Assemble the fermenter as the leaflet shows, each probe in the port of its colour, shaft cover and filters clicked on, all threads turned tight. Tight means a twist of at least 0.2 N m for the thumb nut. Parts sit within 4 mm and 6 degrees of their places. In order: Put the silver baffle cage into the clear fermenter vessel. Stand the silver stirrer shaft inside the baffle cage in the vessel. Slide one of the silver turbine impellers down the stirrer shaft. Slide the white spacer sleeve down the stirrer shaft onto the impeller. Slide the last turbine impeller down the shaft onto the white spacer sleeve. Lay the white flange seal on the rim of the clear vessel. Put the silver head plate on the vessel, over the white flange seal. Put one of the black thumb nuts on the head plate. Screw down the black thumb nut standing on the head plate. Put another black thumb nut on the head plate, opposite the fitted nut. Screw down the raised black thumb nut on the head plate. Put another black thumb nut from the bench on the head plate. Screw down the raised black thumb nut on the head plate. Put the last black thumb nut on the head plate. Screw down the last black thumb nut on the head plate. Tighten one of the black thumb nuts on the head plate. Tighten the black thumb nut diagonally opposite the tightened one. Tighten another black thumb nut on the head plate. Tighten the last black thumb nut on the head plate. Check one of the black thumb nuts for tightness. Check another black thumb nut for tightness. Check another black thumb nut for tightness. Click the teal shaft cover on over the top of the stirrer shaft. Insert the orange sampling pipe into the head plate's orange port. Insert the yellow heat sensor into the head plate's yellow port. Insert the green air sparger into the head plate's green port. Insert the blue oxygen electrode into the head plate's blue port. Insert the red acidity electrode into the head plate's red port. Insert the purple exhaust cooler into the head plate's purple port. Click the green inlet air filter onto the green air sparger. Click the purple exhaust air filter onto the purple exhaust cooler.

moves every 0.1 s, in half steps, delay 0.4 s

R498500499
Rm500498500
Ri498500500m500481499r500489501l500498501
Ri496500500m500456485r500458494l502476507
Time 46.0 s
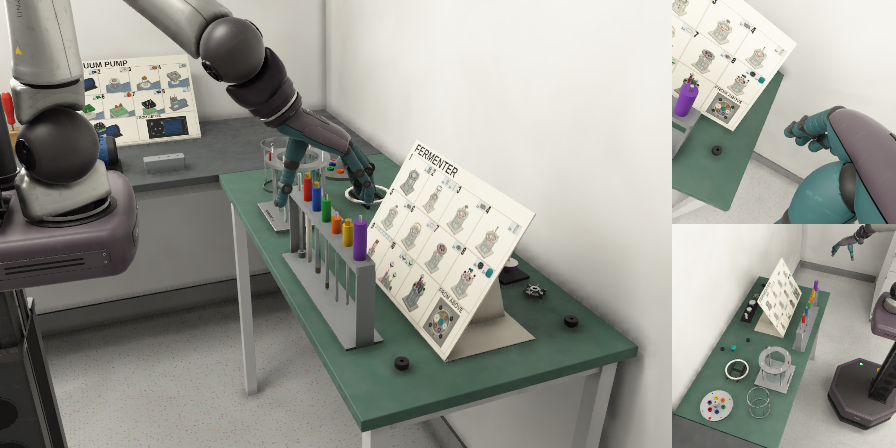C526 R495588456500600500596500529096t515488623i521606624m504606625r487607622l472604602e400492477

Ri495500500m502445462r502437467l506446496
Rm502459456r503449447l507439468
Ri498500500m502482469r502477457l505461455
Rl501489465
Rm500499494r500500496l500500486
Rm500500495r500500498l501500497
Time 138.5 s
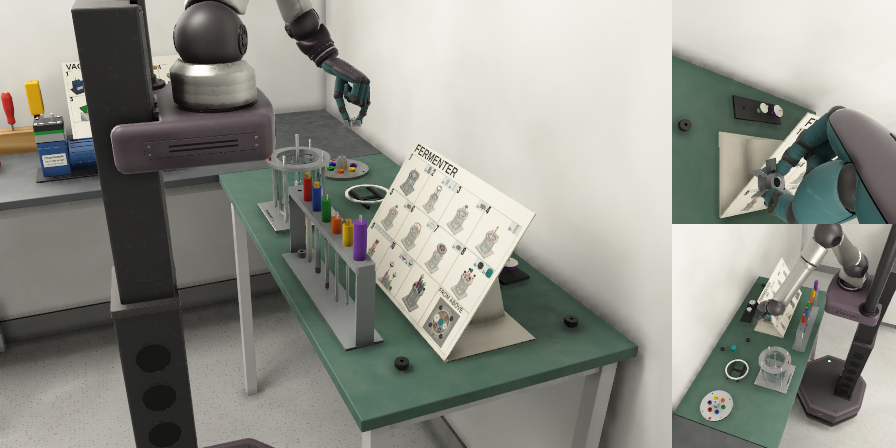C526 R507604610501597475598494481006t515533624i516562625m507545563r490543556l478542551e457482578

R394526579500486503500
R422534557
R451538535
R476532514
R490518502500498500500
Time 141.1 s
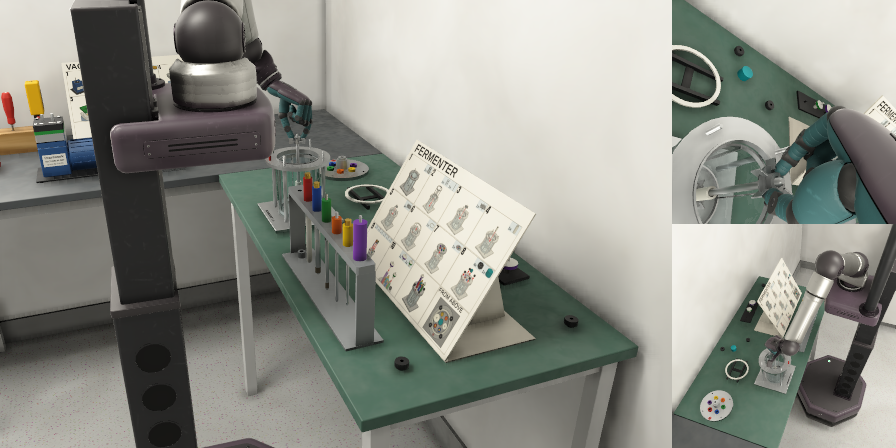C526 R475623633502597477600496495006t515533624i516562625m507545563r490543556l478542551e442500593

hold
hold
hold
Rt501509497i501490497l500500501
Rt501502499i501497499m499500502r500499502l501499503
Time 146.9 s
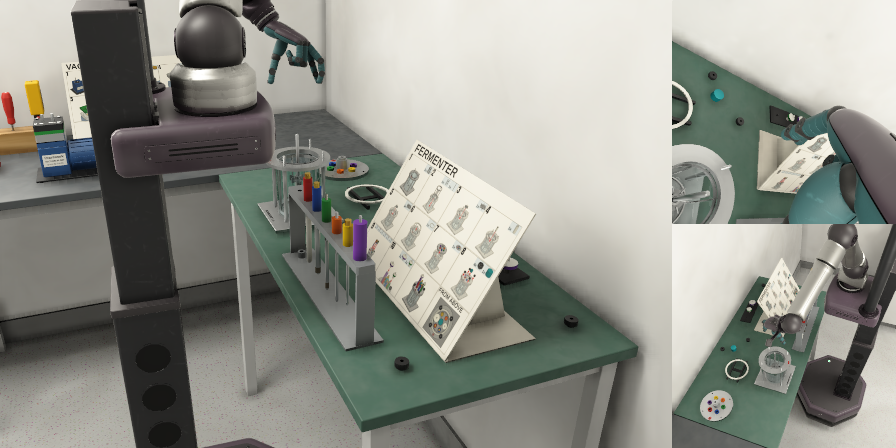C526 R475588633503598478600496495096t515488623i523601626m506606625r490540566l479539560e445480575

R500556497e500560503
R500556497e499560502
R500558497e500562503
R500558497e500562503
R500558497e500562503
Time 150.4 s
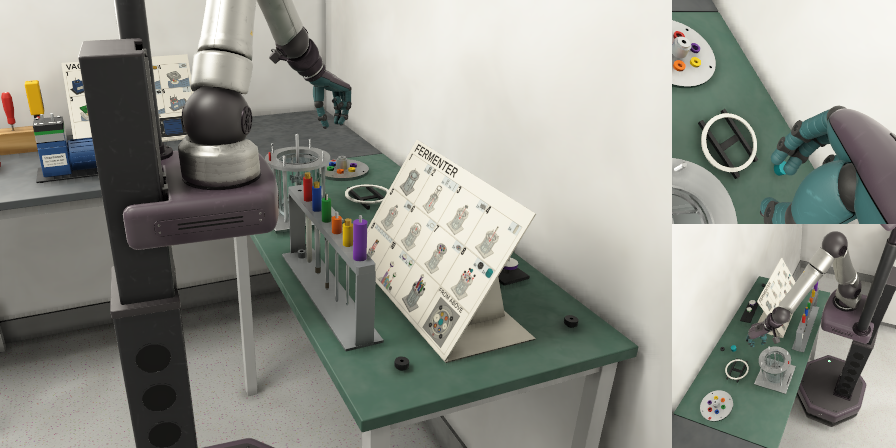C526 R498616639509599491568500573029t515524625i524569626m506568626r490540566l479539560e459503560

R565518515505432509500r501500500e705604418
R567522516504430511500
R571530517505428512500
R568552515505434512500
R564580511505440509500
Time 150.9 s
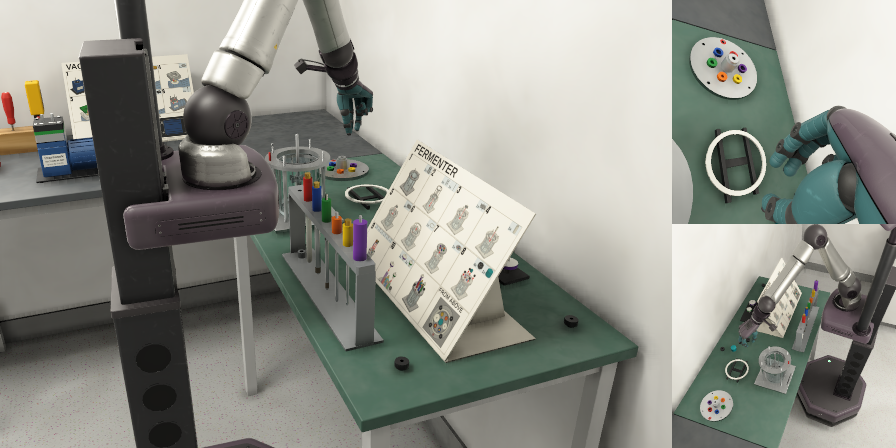C526 R510621642507600495528502596024t515528625i524566626m506567626r489540566l479539559e488509553

R546610507505456507500
R526630503
R511638499502486501500
R503636497
R498618496500498500500
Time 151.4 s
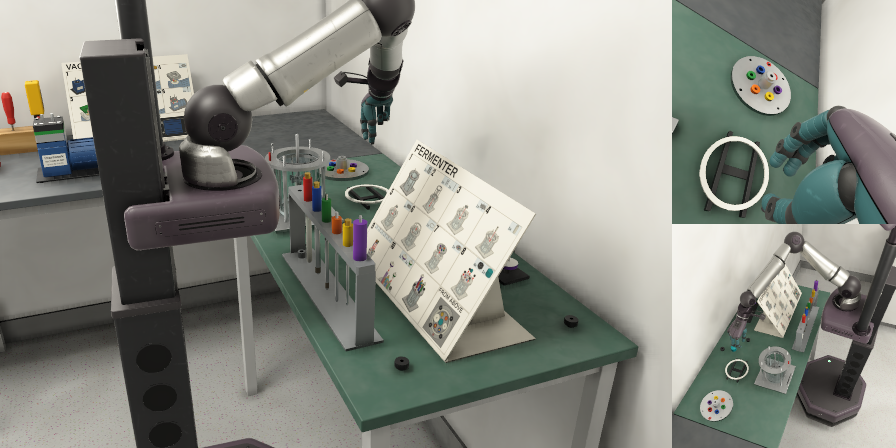C526 R523629646502600499483502598024t515528625i524566626m506567626r490540566l479539559e523539540

R497592497
R497558497e506550508
Re504530501
R500510497
hold
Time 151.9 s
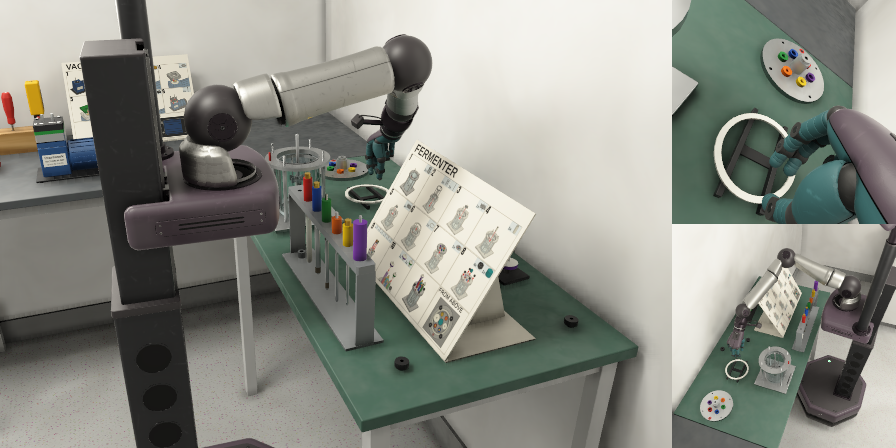C526 R526655647500600500471500596024t515528625i524566626m506567626r490540566l479539559e530562543

R500500497
hold
hold
R497508497
R497526497
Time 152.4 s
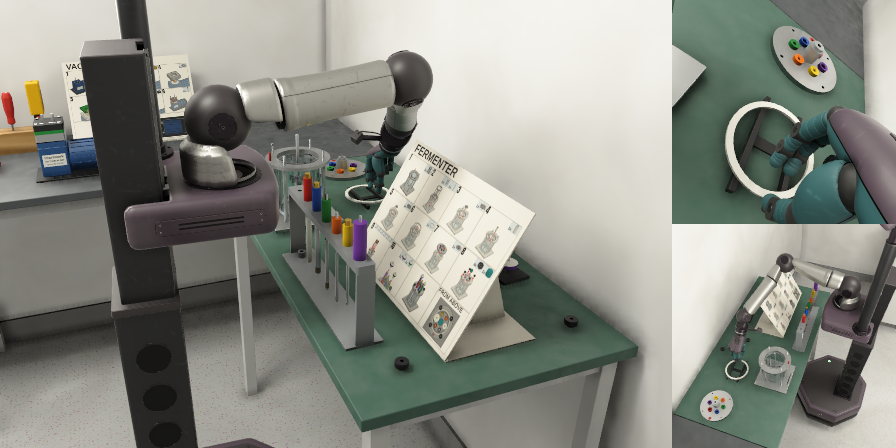C526 R526662646500600500471500596024t515528625i524566626m506567626r490540566l479539559e531568544

R497542497
R497550497
R497548497503500500500
R497542497
R498532496
R500520497500500500500
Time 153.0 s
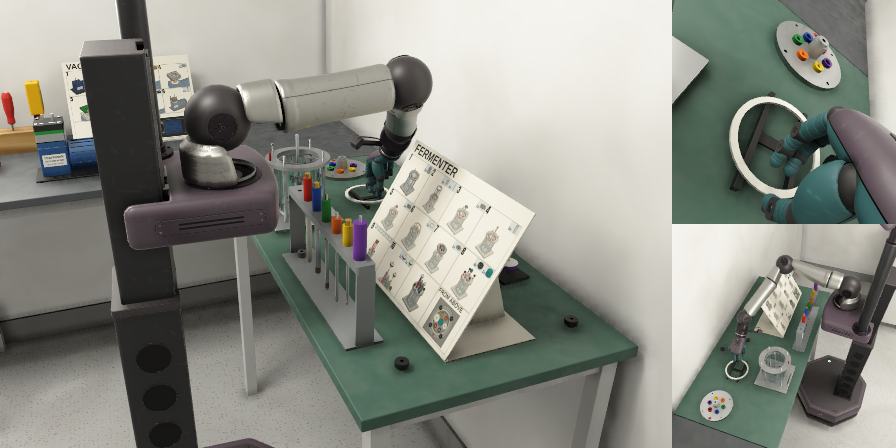C526 R526667646500600499471500596024t515528625i524566626m506567626r490540566l479539559e531570544

hold
R498502499
hold
hold
hold
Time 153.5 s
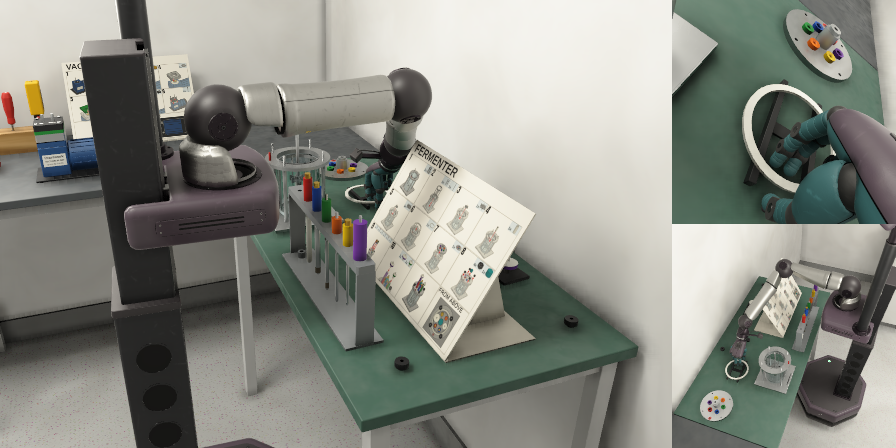C526 R526674646500600500471500596024t515528625i524566626m506567626r490540566l479539559e531576545

hold
hold
hold
Rt500500499
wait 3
R500498497
R500492497t500500501
R500488497m501500500
hold
R500490497
hold
Rm499500500
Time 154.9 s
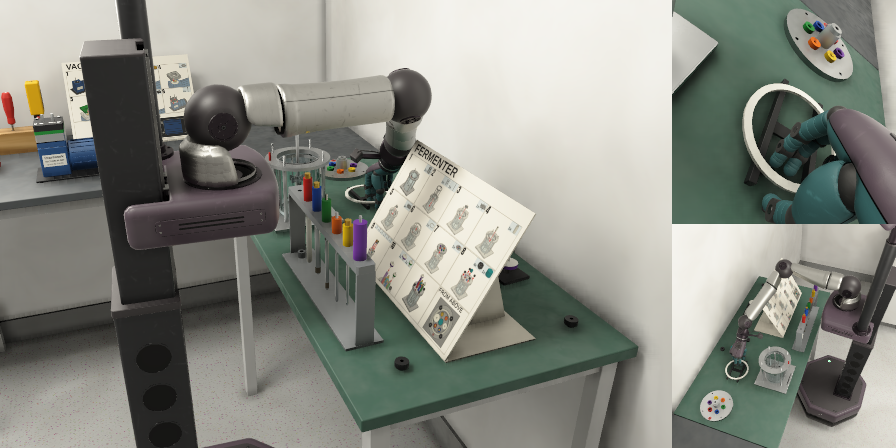C526 R526674646500600500471500596024t515527624i524566626m506567626r490540566l479539559e531576545

Rt500506500i500494500m499494500
hold
Rt500506500i500494500m500494500
Rt500506500i500493500m500494500
Rt500506500i500494500m500494500
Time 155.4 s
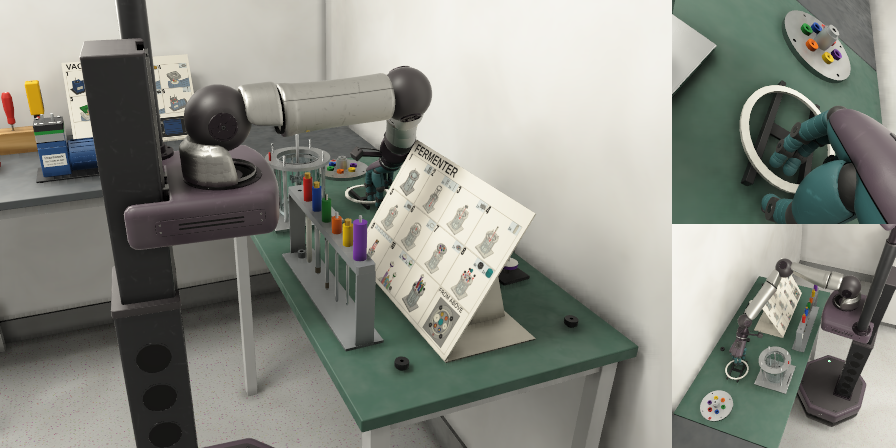C526 R526673646500600500471500596024t515527625i524566626m507566626r490540566l479539559e531575545

Rt500506500i500493500m500494500
Rt500503499i499497499m500498499
Rt501509497i499495498m500497498r500500499l500501499
Rt501514494i498494496m500495496r500500497l501500497
Rt502516494i498493497m500494497l501500497
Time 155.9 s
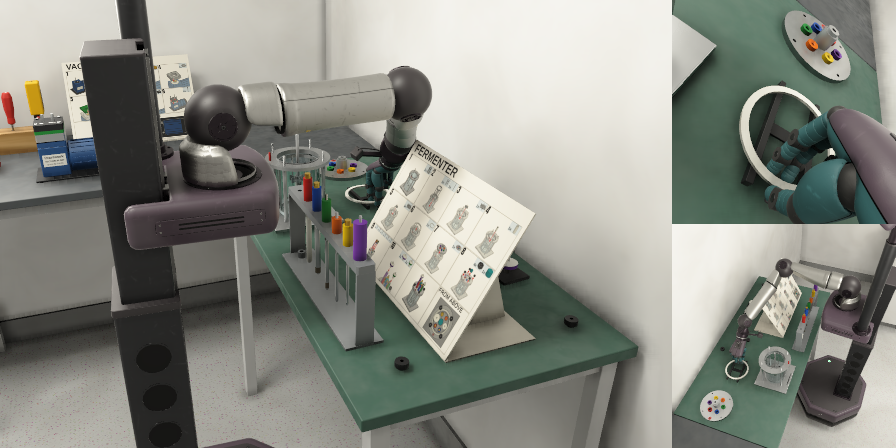C526 R526672646500600500471500596007t515536625i524557626m506558626r490540566l479539559e531575545

Rt501516494i498492497m499492497r500500497l501501497
Rr500500497l501500497
Ri499491497l500500498
Rt502515495r499500497l500500498
hold
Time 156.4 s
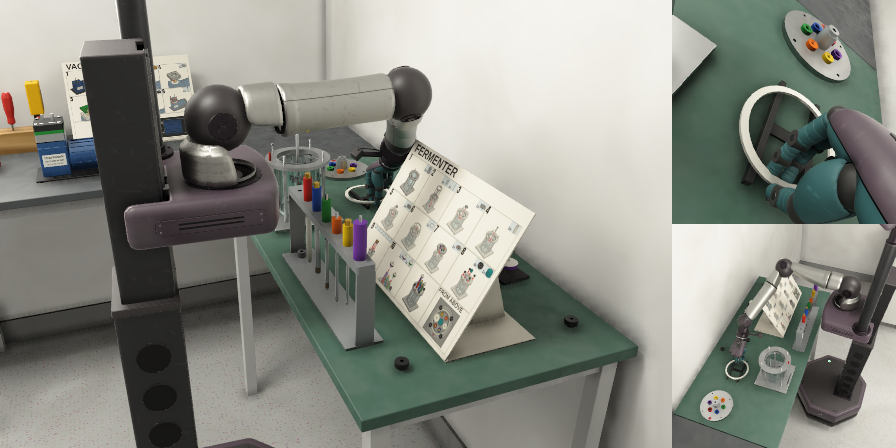C526 R526673646500600500471500596004t515537624i524555625m507556625r491540563l479539557e531575545

Ri498492497r500501497l500501498
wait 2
R498476499r500501499l500501499
R498454499
R500430497
R500418497m500493496r499501499l500501499
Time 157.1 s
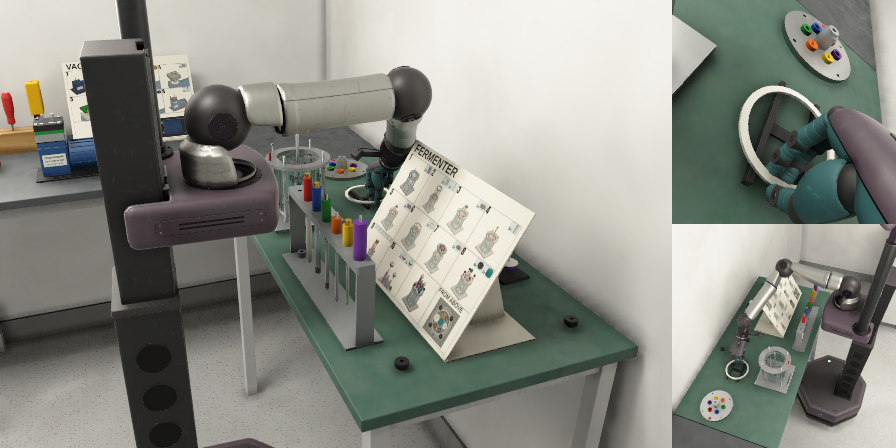C526 R526673646500600500471500596004t515537624i524555626m506556626r490541558l479540552e531575545

R500410497
R498408499
R498408499
R497408497
R498408499
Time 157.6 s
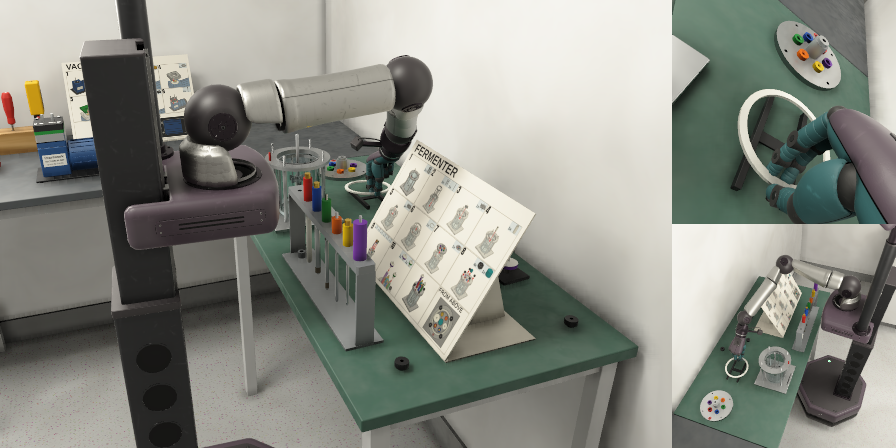C526 R526664646500600500471500596004t515537624i524555626m506556626r490542557l478541551e531569544

R498406496
R498408496e491454482
R497408495e490456481
R492408494e488456483
R486408491
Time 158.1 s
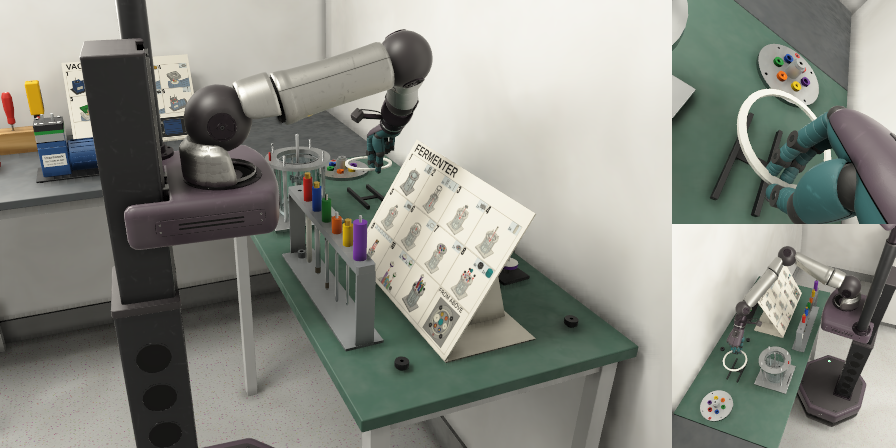C526 R526647646500600500471500596003t515537624i524555626m506556625r490542556l478542551e530557541

R476412485
R465418479
R447424467
R428432456
R405448442
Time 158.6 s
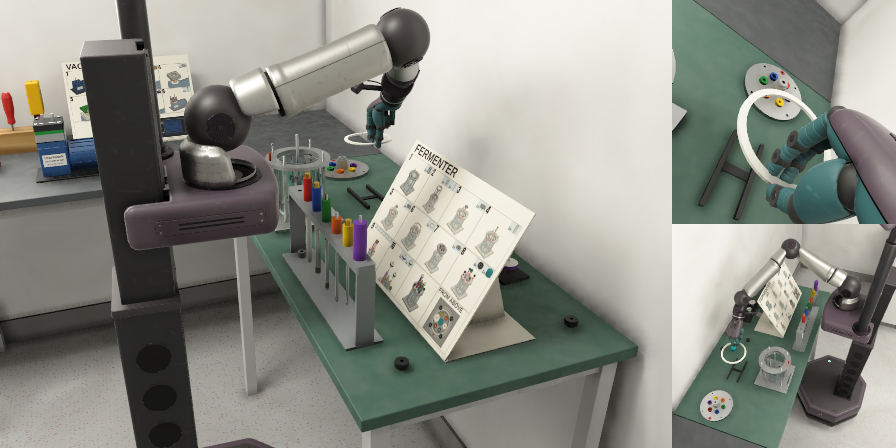C526 R525629646500600500471500596003t515537624i524555626m506556625r490542556l478542551e527547537

R390466433
R379482427e453424456
R373492424e449426461
R370498422e443428469
R375508423e438430478
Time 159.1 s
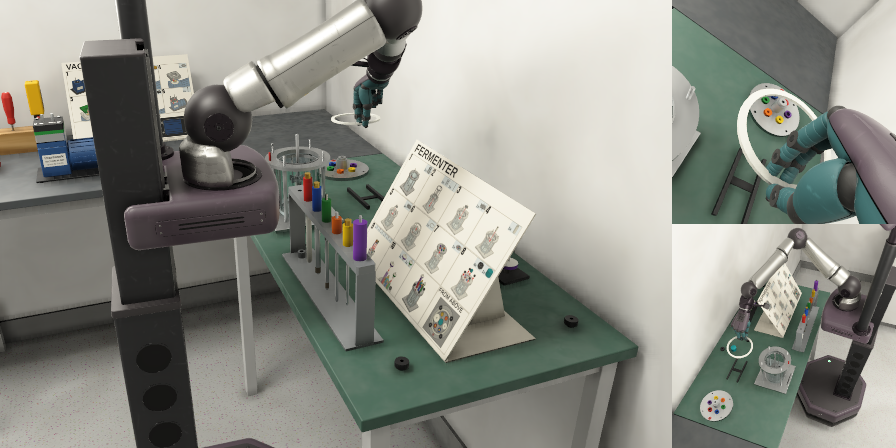C526 R515615640500600500471500596003t515537624i524555626m506556625r490542556l478542551e522534531

R390530433e446444497
R411554445e458462520
R442562463
R467556478
R485538487
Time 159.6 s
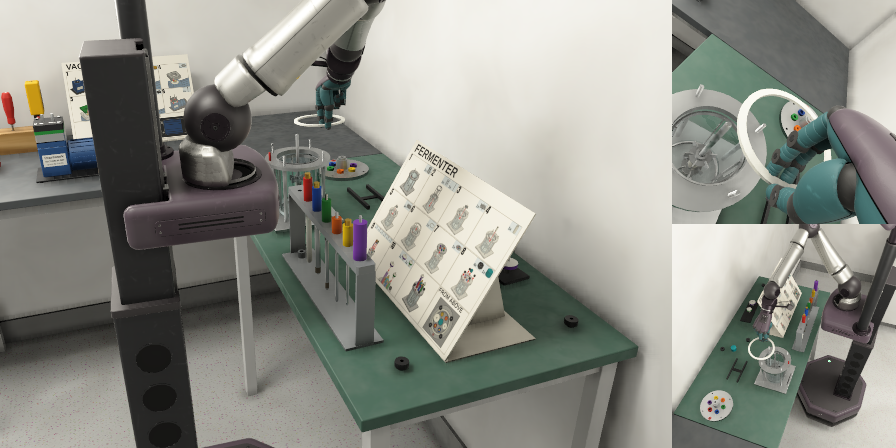C526 R491613626500600501471500596003t515537624i524555626m506556625r490542556l478542551e511518523

hold
Rt503516494r500501499
hold
hold
R500510500
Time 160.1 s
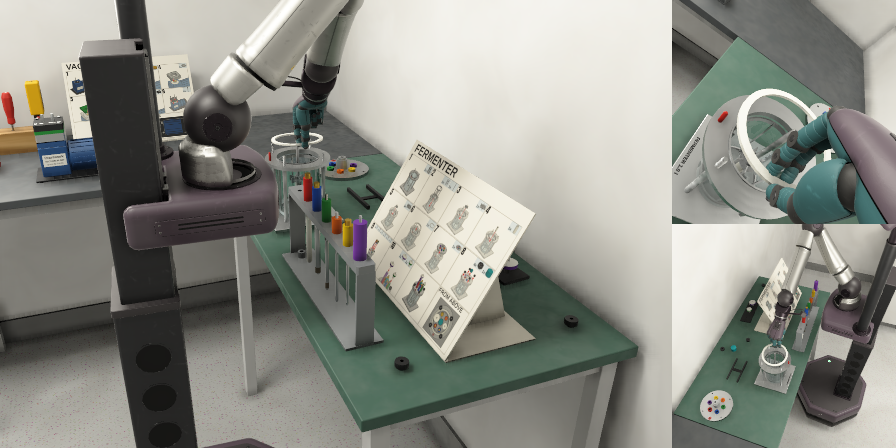C526 R480623619500600500471500596003t515537624i524555626m506556625r490542556l478542551e506514528

R500522503503500500500
R502532504
R500534503
R500530500
R498524499
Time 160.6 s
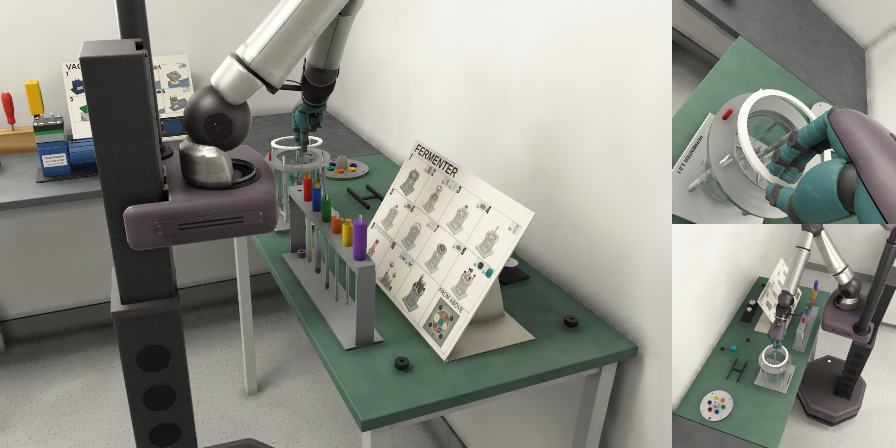C526 R480625619500600500471500596003t516537624i524555626m506556625r490543556l478542550e506514529

R497520497
R497516497
R499510494
R501506493
R501502493
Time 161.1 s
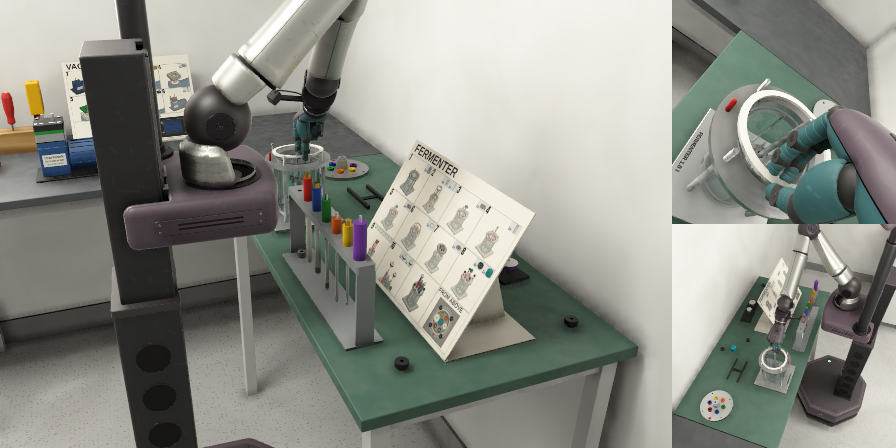C526 R480631620500600501471499596003t516537624i524555626m506556625r490543556l478542550e507516534

hold
hold
Rt502511496i498494498m499494497
Rt501504499i499498499m500498499
Rt500499500i500501500m500501500
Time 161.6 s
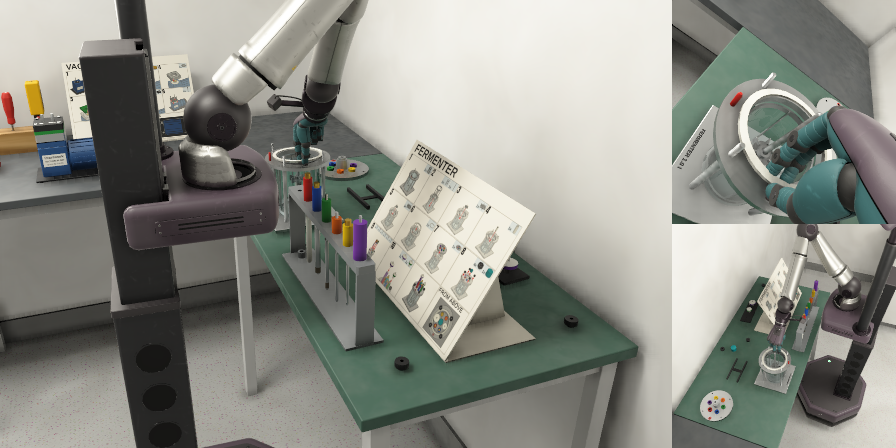C526 R480633619500600501471499596003t516537624i524555626m506556625r490543556l478542550e507516536

Rt500497500i500503500m500503500
Rt500495500i500505500m500505500
Rt500494500i500507500m500505500r500498504l500498504
Rt500497500i500504500m500503500r500499503l500499503
Rr500498507l501498506
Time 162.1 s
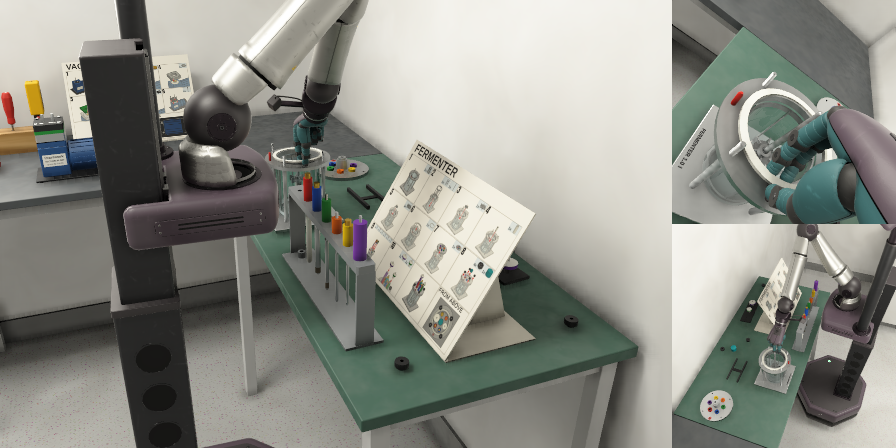C526 R480633619500600501471499596006t516536624i524557626m506558626r490543556l478542550e507516536

Rr500499504l501499503
Rl500500502
R498494496r500500502l500500502
R498474496r500500502
R498452496r500500502
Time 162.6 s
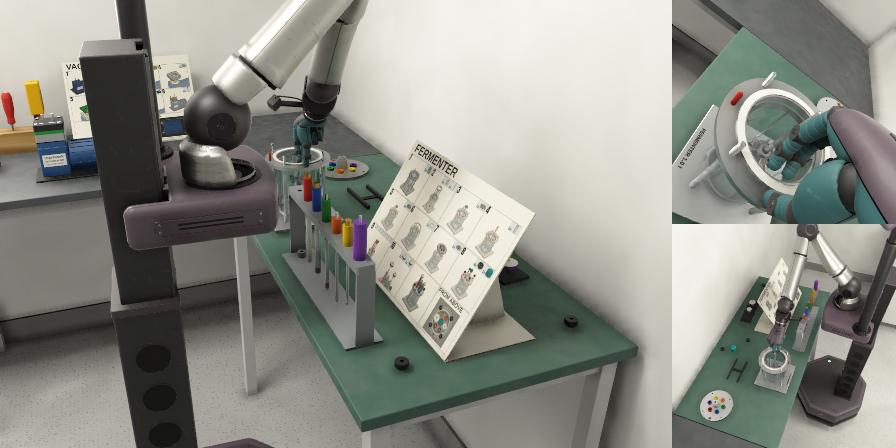C526 R480633619500600501471499596017t515531624i524563626m506563626r490541561l478540555e507516536

R500426497r500500502l500500502
R500410497r500500502
R500414497
R498430499
R497456497l501499500
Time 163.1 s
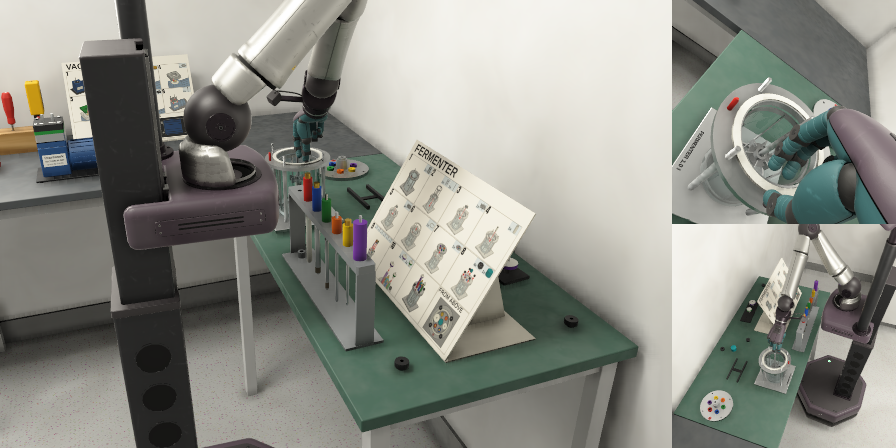C526 R480629619500600501471499596017t516531624i524563626m506563626r490540564l478540558e507516533

hold
hold
hold
hold
hold
